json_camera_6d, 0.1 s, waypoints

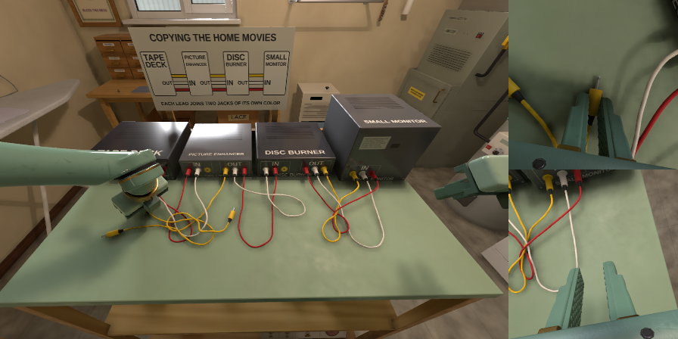R 378 46 372, 1 38 93, 100 -1 -1, 22. L -303 109 538, -37 52 77, 56 -54 63, 11. Base. Head 0 41. Camera 454, 0 -75 -66
{"right": {"position": [0.378, 0.046, 0.372], "rotation": [-0.008, -0.927, 0.376, 1.000, -0.011, -0.007], "gripper": 0.022}, "left": {"position": [-0.303, 0.109, 0.538], "rotation": [-0.743, -0.664, 0.087, 0.556, -0.540, 0.632], "gripper": 0.011}, "base": [0.000, 0.000, 0.000], "head": [0.000, 0.722]}

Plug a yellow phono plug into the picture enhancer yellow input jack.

{"right": {"position": [0.378, 0.046, 0.372], "rotation": [-0.015, -0.931, 0.364, 1.000, -0.017, -0.001], "gripper": 0.022}, "left": {"position": [-0.303, 0.105, 0.535], "rotation": [-0.738, -0.668, 0.095, 0.565, -0.535, 0.628], "gripper": 0.000}, "base": [0.000, 0.000, 0.000], "head": [-0.014, 0.718]}
